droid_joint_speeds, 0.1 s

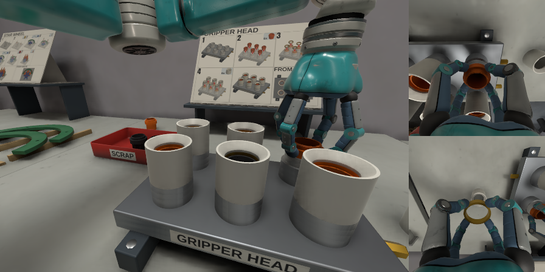R joints 88 49 -64 103 97 -97 10, 441 -144 182, 1 0 -100, 45 89 1, 43, tips 0 -27 123, 28 0 123, 0 29 123, -28 0 122. L joints 84 31 -66 97 -92 95 55, 426 49 118, -1 -1 -100, 89 -46 0, 42, tips 0 27 122, 27 0 122, 0 -28 123, -28 0 123. Torso joints 406. Base. Head 34 21. Camera 154 52 218, 78 52 -35, 56 -83 0

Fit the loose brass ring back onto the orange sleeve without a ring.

[0.00, 0.00, 0.00, 0.00, 0.00, 0.00, 0.00, 0.78, 0.000, 0.000, 0.000, 0.000, 0.000, 0.000, 0.000, 0.000, 0.000, 0.000, 0.000, 0.000, 0.01, 0.01, 0.01, -0.02, 0.01, 0.01, -0.03, 0.77, 0.000, 0.090, 0.030, 0.100, 0.000, 0.040, 0.000, -0.110, 0.040, -0.110, 0.000, 0.040, 0.000, 0.000, 0.000, 0.00, 0.00, 0.00]
